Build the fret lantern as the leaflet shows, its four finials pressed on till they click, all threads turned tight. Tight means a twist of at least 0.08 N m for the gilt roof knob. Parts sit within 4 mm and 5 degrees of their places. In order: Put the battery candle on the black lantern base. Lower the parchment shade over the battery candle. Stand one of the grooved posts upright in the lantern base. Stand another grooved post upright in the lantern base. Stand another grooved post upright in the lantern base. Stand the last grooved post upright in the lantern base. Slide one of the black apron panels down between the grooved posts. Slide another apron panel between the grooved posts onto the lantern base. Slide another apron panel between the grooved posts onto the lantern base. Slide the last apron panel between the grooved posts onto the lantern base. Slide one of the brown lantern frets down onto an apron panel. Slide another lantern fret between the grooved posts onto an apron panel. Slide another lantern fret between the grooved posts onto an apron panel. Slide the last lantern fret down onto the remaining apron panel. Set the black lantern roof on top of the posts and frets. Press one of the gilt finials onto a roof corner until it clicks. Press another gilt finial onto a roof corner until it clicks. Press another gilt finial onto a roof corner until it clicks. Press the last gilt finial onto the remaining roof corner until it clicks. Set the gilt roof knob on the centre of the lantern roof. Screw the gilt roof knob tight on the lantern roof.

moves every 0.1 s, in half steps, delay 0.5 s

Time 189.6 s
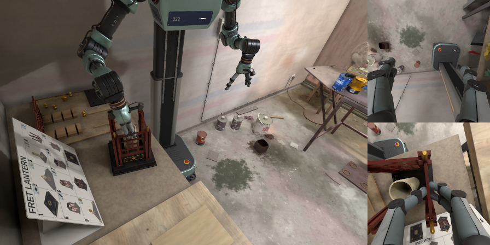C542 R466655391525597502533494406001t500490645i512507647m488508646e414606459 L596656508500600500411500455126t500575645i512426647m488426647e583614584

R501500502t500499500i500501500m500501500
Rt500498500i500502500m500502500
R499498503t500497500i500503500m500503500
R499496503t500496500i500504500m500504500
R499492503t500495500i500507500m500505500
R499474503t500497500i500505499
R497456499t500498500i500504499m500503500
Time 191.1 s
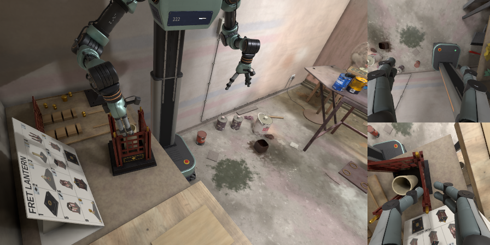C542 R463645386525597501526494404021t500480646i512518647m488518647e411601455 L596656508500600500411500455126t500575645i512426647m488426647e583614584

R481500483499510503500
R494498497
hold
hold
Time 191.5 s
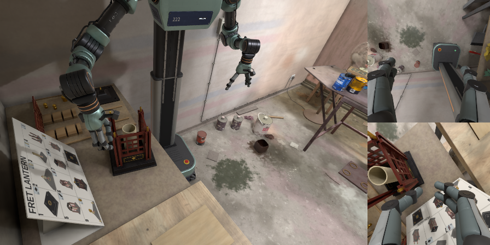C542 R449644367523597497499497400023t500479646i512519647m488519647e415597446 L596656508500600500411500455126t500575645i512426647m488426647e583614584

hold
hold
hold
R501496502
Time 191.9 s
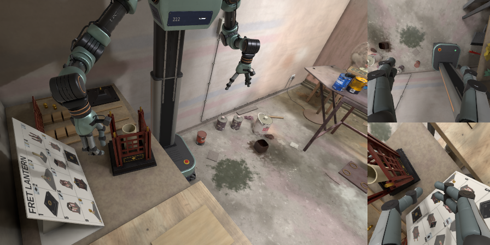C542 R446645363522597496492497400023t500479646i512519647m488519647e417596443 L596656508500600500411500455126t500575645i512426647m488426647e583614585

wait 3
B500500497
B501500490
B503501479
B504502467
B505502456
B506502446
